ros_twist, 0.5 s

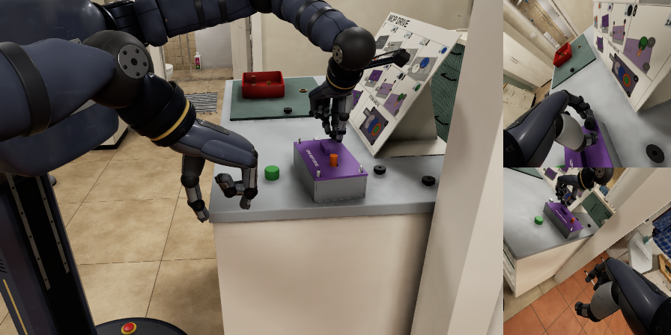R 451 -107 1006, 0 0 -100, 69 72 0, 27, tips 15 17 124, 15 75 125, 6 43 74, -10 41 66, -21 39 59. L 519 318 953, 0 0 -100, 51 -86 0, 32, tips 15 -23 125, 24 -70 126, 6 -70 125, -10 -40 66, -22 -39 59. Base. Camera 656 -509 1286, -34 83 -45, 93 36 -4

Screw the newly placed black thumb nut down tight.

right_twist: {linear: {x: 0.000, y: 0.000, z: 0.000}, angular: {x: 0.00, y: 0.00, z: 0.00}}
right_gripper: {position: 0.027}
right_thumb: {thumb_x: 0.000, thumb_y: 0.000, thumb_z: 0.000}
right_index: {index_x: 0.000, index_y: 0.000, index_z: 0.000}
right_middle: {middle_x: 0.000, middle_y: 0.000, middle_z: 0.000}
right_ring: {ring_x: 0.000, ring_y: 0.000, ring_z: 0.000}
right_little: {little_x: 0.000, little_y: 0.000, little_z: 0.000}
left_twist: {linear: {x: -0.001, y: 0.000, z: -0.001}, angular: {x: 0.00, y: 0.00, z: -0.03}}
left_gripper: {position: 0.014}
left_thumb: {thumb_x: 0.000, thumb_y: -0.019, thumb_z: 0.000}
left_index: {index_x: -0.001, index_y: 0.024, index_z: 0.000}
left_middle: {middle_x: 0.000, middle_y: 0.019, middle_z: 0.002}
left_ring: {ring_x: 0.000, ring_y: 0.000, ring_z: 0.000}
left_little: {little_x: 0.000, little_y: 0.000, little_z: 0.000}
cmd_vel: {linear: {x: 0.000, y: 0.000}, angular: {z: 0.000}}
